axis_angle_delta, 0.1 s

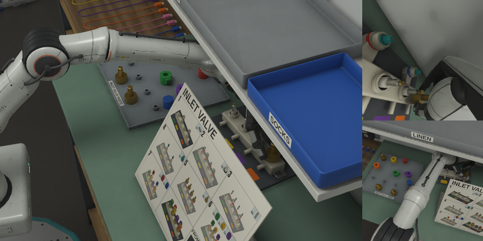R 840 -159 61, -7 -64 -77, 99 -13 2, 16, tips 18 38 177, 22 89 177, 9 62 100, -14 57 89, -30 56 80. Base. Camera 407 -1131 1130, 14 72 -68, 98 -22 -3

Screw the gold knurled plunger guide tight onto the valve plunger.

position: -0.1 0.0 0.1; rotation: 0.37 -0.06 -0.93 7.5; gripper: 0.1; thumb: 0.5 2.1 -0.5; index: 0.2 -1.6 -0.5; middle: 0.0 0.0 -0.4; ring: 0.0 0.1 -0.4; little: 0.0 0.1 -0.3
base: 0.0 0.0 0.0
